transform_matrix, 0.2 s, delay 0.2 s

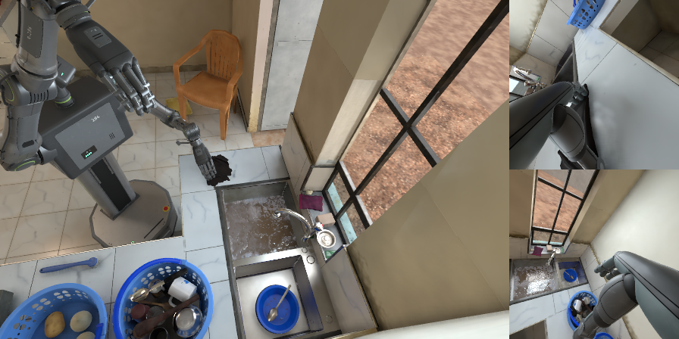R 591 -20 1658, 0 0 -100, 100 0 0, 114, tips 18 -13 147, 25 124 148, 5 125 149, -15 125 145, -33 123 122. L 449 356 799, 19 22 -96, -78 62 -2, 114, tips 10 34 131, 21 -147 131, 4 -145 135, -15 -142 134, -34 -138 111. Camera 1111 -315 2103, -26 52 -81, 83 55 8
right matrix: 0.000 1.000 -0.002 0.591 1.000 0.000 -0.002 -0.020 -0.002 -0.002 -1.000 1.658; gripper: 0.114; thumb: 0.018 -0.013 0.147; index: 0.025 0.124 0.148; middle: 0.005 0.125 0.149; ring: -0.015 0.125 0.145; little: -0.033 0.123 0.122
left matrix: -0.592 -0.782 0.195 0.449 -0.750 0.623 0.220 0.356 -0.293 -0.016 -0.956 0.799; gripper: 0.114; thumb: 0.010 0.034 0.131; index: 0.021 -0.147 0.131; middle: 0.004 -0.145 0.135; ring: -0.015 -0.142 0.134; little: -0.034 -0.138 0.111

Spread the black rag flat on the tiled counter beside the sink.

right matrix: 0.000 1.000 -0.003 0.592 1.000 0.000 -0.002 -0.019 -0.002 -0.003 -1.000 1.658
left matrix: -0.591 -0.784 0.192 0.447 -0.754 0.621 0.214 0.356 -0.286 -0.018 -0.958 0.793; thumb: 0.018 0.034 0.132; index: 0.025 -0.146 0.133
